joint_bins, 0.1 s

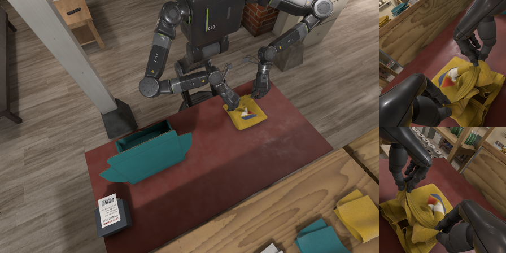R joints 42 42 -67 125 30 -69 53, 371 -64 73, -5 11 -99, 90 43 0, 0, tips 14 41 123, 23 52 126, 6 46 124, -12 47 121, -28 49 110. L joints 78 44 -109 126 28 -54 81, 370 73 72, -5 -12 -99, -91 42 -1, 0, tips 16 -36 125, 22 -51 126, 2 -51 125, -12 -47 122, -28 -48 110. Torso joints 339. Base. Camera 826 -492 932, -45 17 -88, 44 90 -5

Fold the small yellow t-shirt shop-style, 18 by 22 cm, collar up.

123 129 126 130 122 129 130 0 128 128 128 128 128 128 128 128 128 128 128 128 128 128 128 125 128 125 130 121 127 133 0 128 128 128 128 128 128 128 128 128 128 128 128 128 128 128 129 128 128 128
